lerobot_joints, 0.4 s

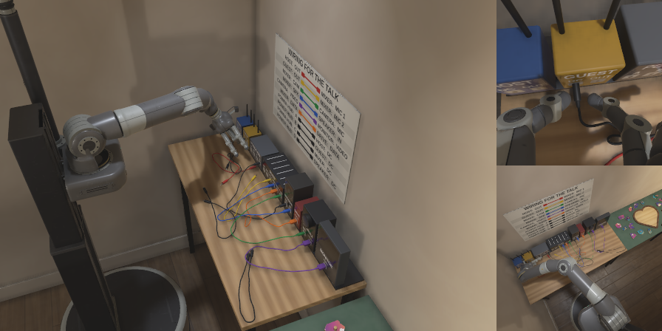R joints -9 86 52 70 86 -69 34, 731 370 56, 56 -10 -82, -17 -98 0, 24, tips 0 -25 175, 30 125 157, 0 22 178, -30 125 157. Torso joints 924. Base. Camera 155 -1349 1382, 26 72 -64, 94 -35 -1
{"j1.pos": -8.8, "j2.pos": 86.3, "j3.pos": 52.2, "j4.pos": 70.4, "j5.pos": 86.2, "j6.pos": -69.0, "j7.pos": 34.1, "grip.pos": 16, "thumb_x.pos": 0.0, "thumb_y.pos": -24.6, "thumb_z.pos": 175.4, "index_x.pos": 30.3, "index_y.pos": 124.9, "index_z.pos": 156.7, "middle_x.pos": 0.0, "middle_y.pos": 22.4, "middle_z.pos": 178.1, "ring_x.pos": -30.3, "ring_y.pos": 124.8, "ring_z.pos": 156.8, "t1.pos": 924.3, "forward.pos": 0.0, "left.pos": 0.0, "turn_left.pos": 0.0}

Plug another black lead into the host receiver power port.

{"j1.pos": -9.6, "j2.pos": 87.5, "j3.pos": 51.7, "j4.pos": 68.1, "j5.pos": 85.4, "j6.pos": -67.9, "j7.pos": 33.2, "grip.pos": 16, "thumb_x.pos": 0.0, "thumb_y.pos": -25.0, "thumb_z.pos": 175.5, "index_x.pos": 30.3, "index_y.pos": 125.3, "index_z.pos": 156.9, "middle_x.pos": 0.0, "middle_y.pos": 22.1, "middle_z.pos": 178.2, "ring_x.pos": -30.3, "ring_y.pos": 124.4, "ring_z.pos": 157.2, "t1.pos": 924.4, "forward.pos": 0.1, "left.pos": 0.0, "turn_left.pos": 0.0}
